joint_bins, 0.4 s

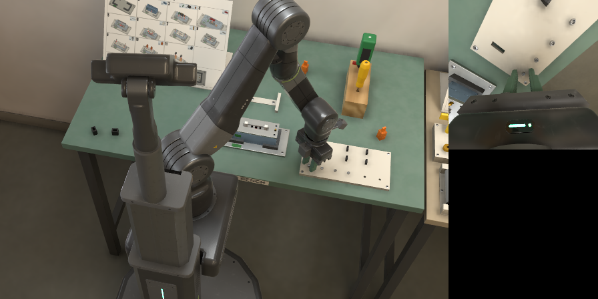R joints 47 43 109 -1 28 -2, 271 -328 25, 0 0 -100, -71 -71 0, 23. Torso joints 509. Base. Camera -758 -253 1432, 59 11 -80, 20 -98 2

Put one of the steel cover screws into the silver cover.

128 128 128 128 128 128 1 128 128 128 128
